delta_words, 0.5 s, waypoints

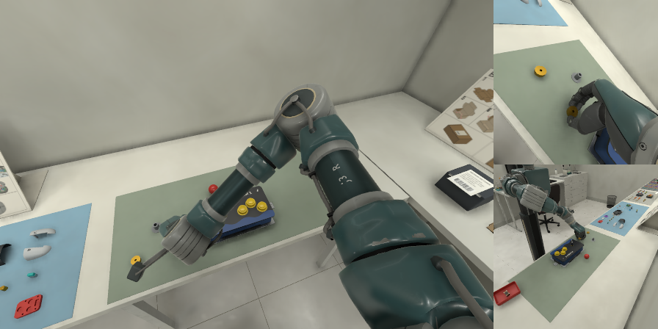R -195 591 252, 0 100 0, -64 0 76, 17, tips 15 30 124, 24 62 126, 6 63 125, -10 40 61, -21 39 55. Base. Head -20 46. Camera 608, 0 72 70, 100 0 0

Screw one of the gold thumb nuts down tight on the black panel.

R right 26 up 52 away 19 close 15t501512496i499493498m500495498r500501496l500500498 B500500500
